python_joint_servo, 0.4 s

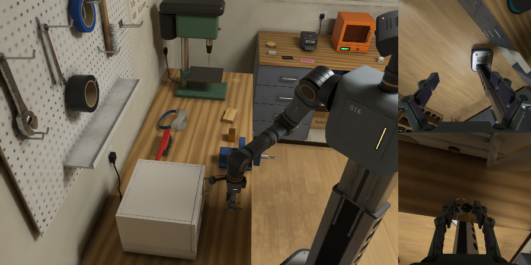R joints -18 25 113 22 -90 45, 348 -308 74, 5 -3 -100, -58 -81 0, 42. L joints 2 141 114 139 -74 16, 402 337 512, 0 0 -100, 0 -100 0, 106. Torso joints 916. Camera 1007 326 1146, -48 -62 -62, -79 61 1
right.servo_j([-0.320, 0.441, 1.977, 0.377, -1.577, 0.793])
right.gripper.move(0.042)
left.servo_j([0.038, 2.464, 1.994, 2.429, -1.283, 0.272])
left.gripper.move(0.106)
torso.move(0.916)

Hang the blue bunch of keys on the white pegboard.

right.servo_j([-0.277, 0.648, 2.294, 0.488, -1.785, 1.127])
right.gripper.move(0.033)
left.servo_j([0.036, 2.466, 1.992, 2.431, -1.280, 0.270])
